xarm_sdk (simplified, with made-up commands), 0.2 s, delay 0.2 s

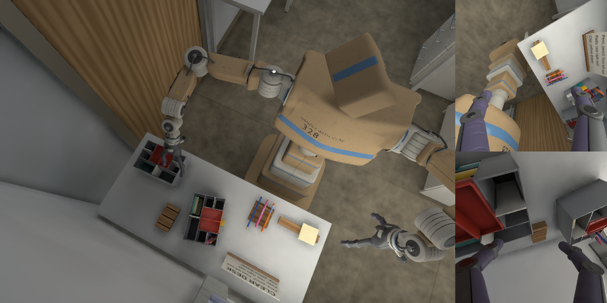R 447 -525 158, 58 17 -80, 12 95 29, 91, tips 0 -54 146, 0 54 147. L 370 211 383, -9 -27 -96, 90 -43 3, 126, tips 0 75 146, 0 -74 147. Base. Camera 592 -175 1316, -27 -14 -95, -45 89 0
right.set_servo_cartesian([446.8, -525.1, 157.8, 159.9, 32.0, 161.6])
right.set_gripper_position(614)
right.move_thumb(0.0, -54.1, 146.2)
right.move_index(0.0, 53.6, 146.7)
left.set_servo_cartesian([370.3, 211.2, 383.5, 178.2, 16.4, 64.0])
left.set_gripper_position(850)
left.move_thumb(0.0, 74.6, 146.0)
left.move_index(0.0, -74.0, 146.6)
base.move(0.0, 0.0, 0.0)

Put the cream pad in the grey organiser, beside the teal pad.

right.set_servo_cartesian([441.8, -404.9, 155.6, 147.7, 20.7, 149.3])
right.set_gripper_position(616)
right.move_thumb(0.0, -54.3, 146.1)
right.move_index(0.0, 54.0, 146.6)
left.set_servo_cartesian([370.1, 211.1, 383.6, 178.1, 16.4, 64.0])
base.move(-0.1, 0.1, 0.0)
